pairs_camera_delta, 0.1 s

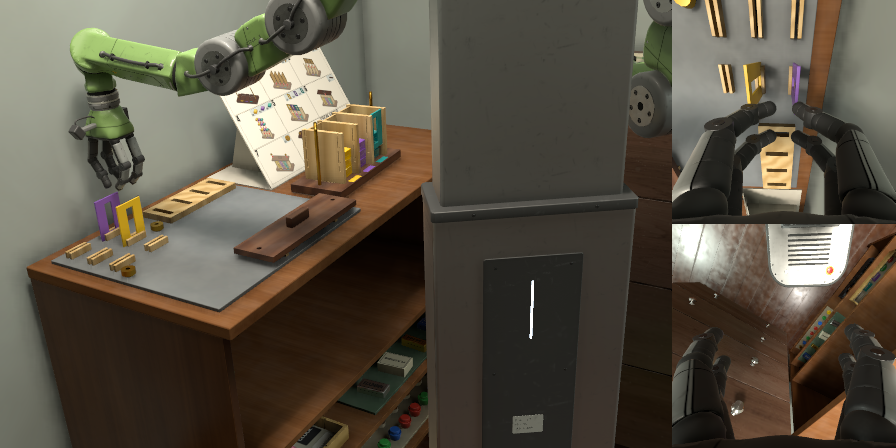R 402 -135 1515, 7 91 41, -100 7 0, 126, tips 18 -74 147, 18 74 147, -18 74 147, -18 -74 147. L -430 -89 1612, 8 91 41, -84 -16 52, 16, tips 18 16 147, 18 -16 147, -18 -16 147, -18 17 147. Base. Camera 672, -7 -91 -41

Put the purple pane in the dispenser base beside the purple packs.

R: position x=+0 y=+0 z=+0 | L: position x=-25 y=+14 z=-10 rotation rx=+0.0 ry=-0.2 rz=+0.5 grip=-1 index index_x=+0 index_y=+0 index_z=+0 middle middle_x=+0 middle_y=+0 middle_z=+0 ring ring_x=+0 ring_y=-1 ring_z=+0 | base forward=+0 left=+0 turn_left=+0.0
